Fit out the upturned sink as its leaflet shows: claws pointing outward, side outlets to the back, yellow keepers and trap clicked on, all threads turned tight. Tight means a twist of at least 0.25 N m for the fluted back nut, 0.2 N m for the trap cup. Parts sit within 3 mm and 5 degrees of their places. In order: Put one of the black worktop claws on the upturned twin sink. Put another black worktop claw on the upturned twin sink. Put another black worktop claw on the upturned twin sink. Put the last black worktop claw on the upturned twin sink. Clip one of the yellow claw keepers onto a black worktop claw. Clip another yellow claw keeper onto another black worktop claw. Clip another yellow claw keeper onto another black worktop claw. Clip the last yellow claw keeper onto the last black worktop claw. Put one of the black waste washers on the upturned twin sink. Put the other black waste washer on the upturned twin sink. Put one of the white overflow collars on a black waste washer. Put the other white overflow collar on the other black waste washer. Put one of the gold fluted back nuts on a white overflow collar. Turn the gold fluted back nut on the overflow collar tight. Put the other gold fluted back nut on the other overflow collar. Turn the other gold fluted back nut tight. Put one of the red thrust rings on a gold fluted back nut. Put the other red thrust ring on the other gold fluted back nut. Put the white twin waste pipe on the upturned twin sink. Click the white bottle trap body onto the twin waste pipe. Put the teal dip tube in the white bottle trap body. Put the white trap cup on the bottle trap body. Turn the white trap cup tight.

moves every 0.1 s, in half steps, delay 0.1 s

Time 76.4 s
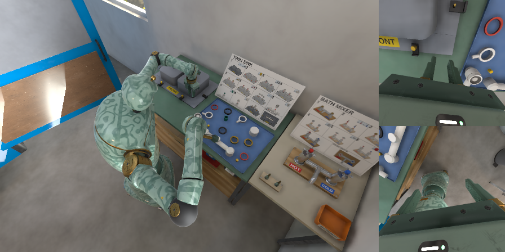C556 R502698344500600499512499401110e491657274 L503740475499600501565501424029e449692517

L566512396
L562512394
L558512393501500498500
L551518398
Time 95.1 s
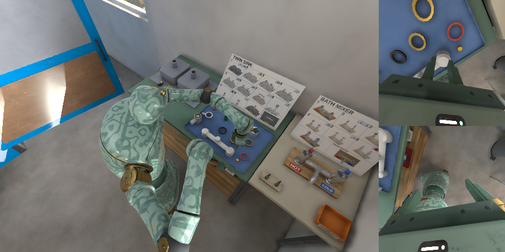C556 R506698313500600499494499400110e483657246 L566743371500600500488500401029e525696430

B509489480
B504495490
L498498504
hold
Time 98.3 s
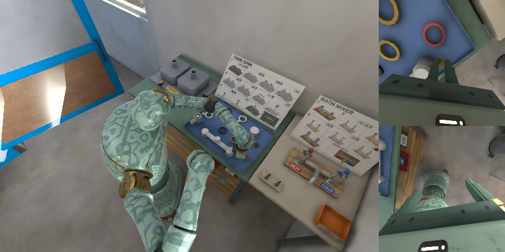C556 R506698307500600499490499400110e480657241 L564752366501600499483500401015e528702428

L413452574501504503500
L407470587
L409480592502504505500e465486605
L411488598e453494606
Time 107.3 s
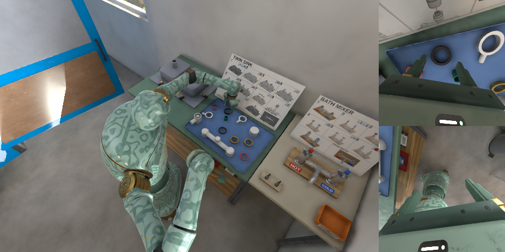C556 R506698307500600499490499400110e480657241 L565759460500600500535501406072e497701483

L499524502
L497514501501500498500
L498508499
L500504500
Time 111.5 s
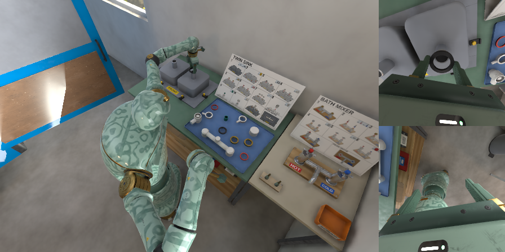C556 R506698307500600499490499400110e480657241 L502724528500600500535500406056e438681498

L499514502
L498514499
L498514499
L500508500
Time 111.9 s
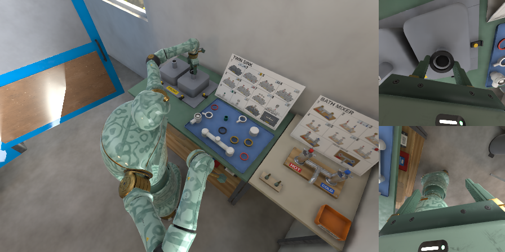C556 R506698307500600499490499400110e480657241 L502727528500600500535500406056e437681498

hold
hold
hold
L498520499
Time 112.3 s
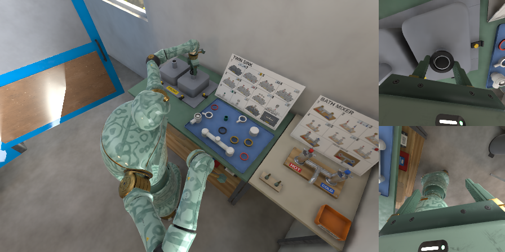C556 R506698307500600499490499400110e480657241 L502728528500600500535500406056e437681498

L498542499
L499552502e494518499
L500550500
L498538499
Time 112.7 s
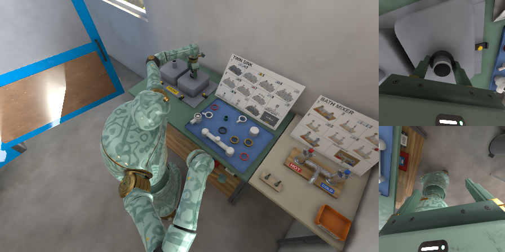C556 R506698307500600499490499400110e480657241 L502737528500600500535500406056e437683498

L498524499
L498510499
hold
hold
L500500500
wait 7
L500500500500500500512
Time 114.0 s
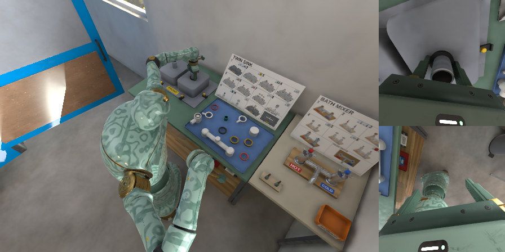C556 R506698307500600499490499400110e480657241 L502741528500600500535500406056e437684498

hold
hold
hold
hold
L498486499
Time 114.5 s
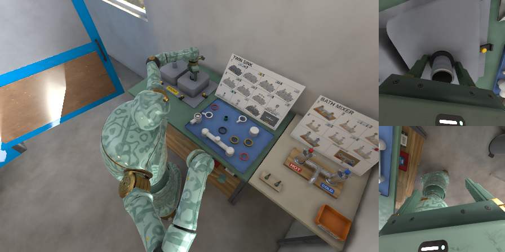C556 R506698307500600499490499400110e480657241 L502741528500600501535501406068e437684498

L497464501
L497438501
L500418500
L511424476
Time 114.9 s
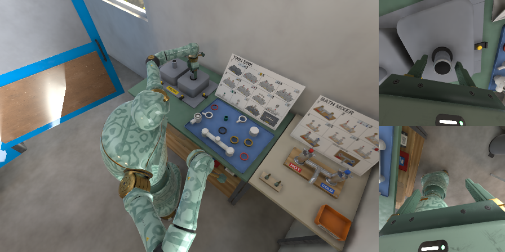C556 R506698307500600499490499400110e480657241 L502732528500600501535500406068e437683498

L526446439500504500500e513488501
L539474410e513496501
L546498396500504500500e522498504
L548518392499506502500e529500504
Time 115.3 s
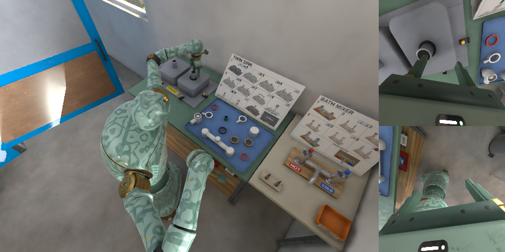C556 R506697307500600499490499400110e480657241 L510722511500600501533501405068e440680498

L546532391497506501503e535506505
L548540392498504499500e544512505
L548540392498504499500
L545540393498506499500
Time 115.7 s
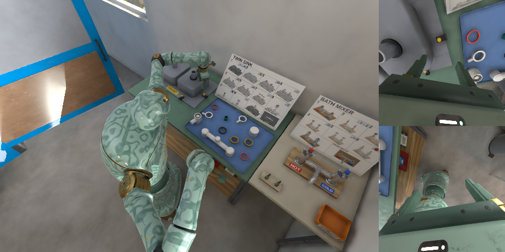C556 R506698307500600499490499400110e481657241 L520730489500600501529501404071e449682499

L546542391498506499500
L547540394498506499500
L547540394
L547538394500504500500
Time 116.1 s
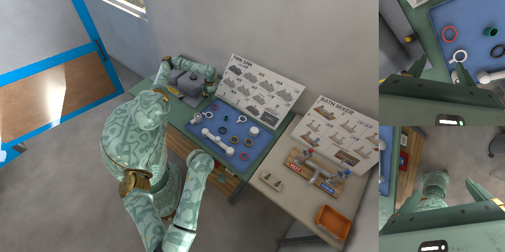C556 R506697307500600499490499400110e481657241 L529738468500600500526500403071e461686498

L547538394500506500500
L548540396498506499500e593534466
L546540396498506499500
L545536397
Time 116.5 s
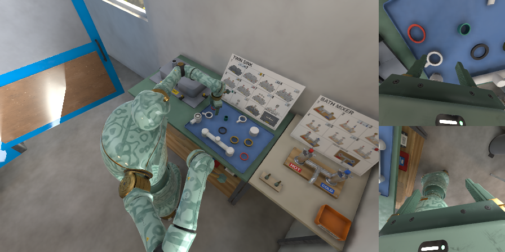C556 R506697307500600499490499400110e480657241 L540747446500600500522500402071e482694493

L543536401501504498500
L538532416501504498500
L531526433498504499500
L523518449
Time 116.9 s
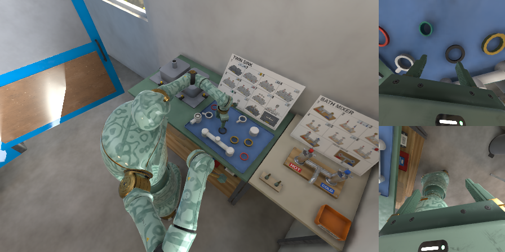C556 R506698307500600499490499400110e481657241 L549755426500600501519501402071e500701481

L515512467
L508506482501502498500
L503502493
hold
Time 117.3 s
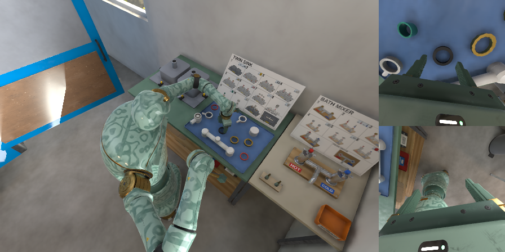C556 R506698307500600499490499400110e480657241 L552757419500600501518501402071e506703475

hold
L499502502
L500520500
L501536498
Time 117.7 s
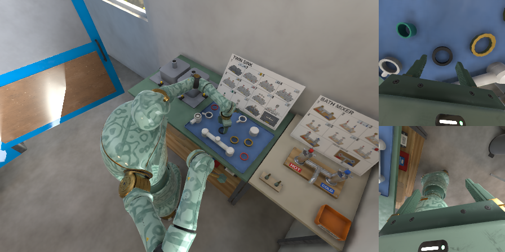C556 R506698307500600499490499400110e480657241 L552759419500600500518500402071e506705474

L501534498
L500524500
L498514499
L498508499
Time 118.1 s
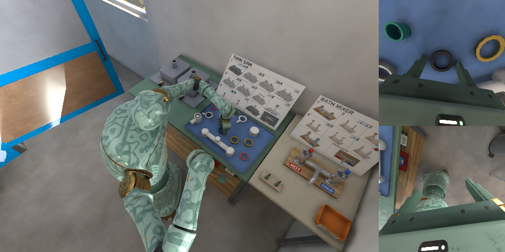C556 R506698307500600499490499400110e480657241 L552765419500600500518500402071e505707474

L500504500
hold
hold
L498498499500500500477
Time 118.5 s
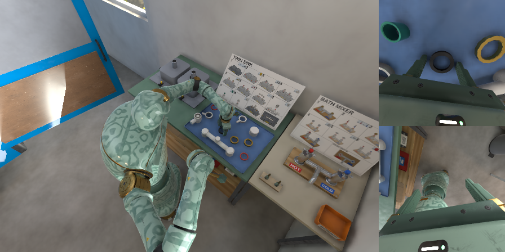C556 R506698307500600499490499400110e480657241 L552766419500600500518500402071e505708474

hold
hold
hold
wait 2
L492476512
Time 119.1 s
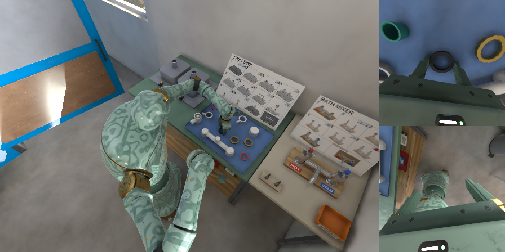C556 R506698307500600499490499400110e480657241 L552766419500600500518500402057e505708474

L480454528500498500500
L462448559
L445454585499496502500
L435460598499496502500
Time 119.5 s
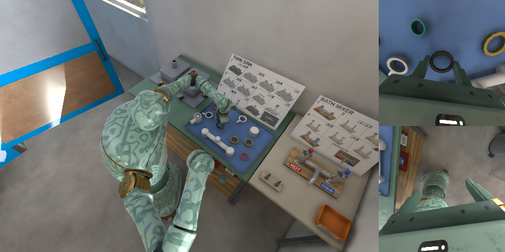C556 R506698307500600499490499400110e480657241 L545756430501600500520500402057e496701484

L432464599499496502500
L432464599
L434464600501496503500
L434464600
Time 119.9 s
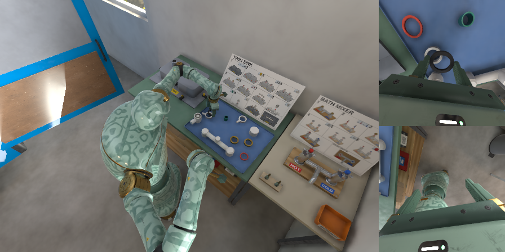C556 R506698307500600499490499400110e480657241 L532749449501600500521500402057e479694494

L434464600500496500500
L435462602500496500500
L435464602502496501500
L435464602501496503500e397466494
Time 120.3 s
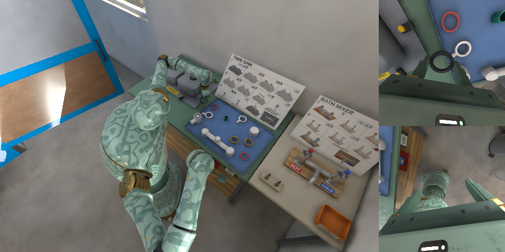C556 R506698307500600499490499400110e480657241 L519741471501600500524500403057e455683499

L435468598499496502500e407476488
L436472601500496500500e415482483
L435474602502496501500e425488481
L434474604502496501500e434492481
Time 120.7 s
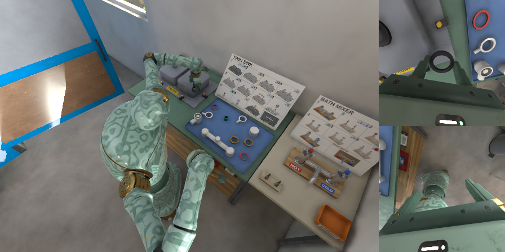C556 R506698307500600499490499400110e480657241 L503733495500600500527500404057e430677495

L435476602502496501500e447496482
L433476603502496501500e457498484
L433476601502496501500e468502488
L435476602502496501500e480502491
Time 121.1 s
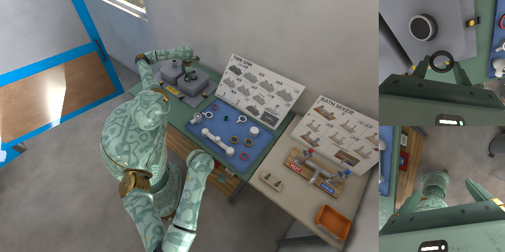C556 R506697307500600499490499400110e480657241 L488728517500600500530500405057e420676492

L437476603502496501500e491504496
L436476605502496501500e500506500
L435476602502496501500e512508508
L439478600502496501500
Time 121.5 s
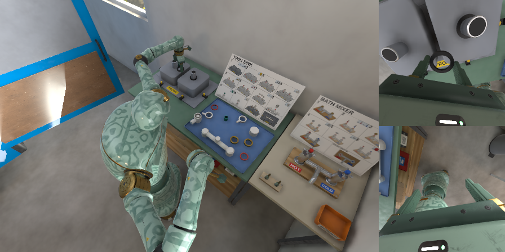C556 R506698307500600499490499400110e480657241 L476724536500600499532499405057e419677492

L443480595
L452484581504498502500
L463488562504498502500
L475492546
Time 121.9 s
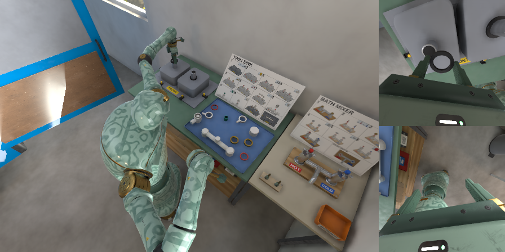C556 R506698307500600499490499400110e480657241 L463720556501600499534499406057e427678495

L484494530502498501500
L493496515
hold
hold
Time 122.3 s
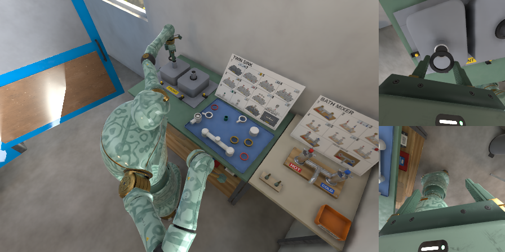C556 R506698307500600499490499400110e480657241 L461719560500600500535500406057e431678496

hold
hold
L500500500
hold
L501500498
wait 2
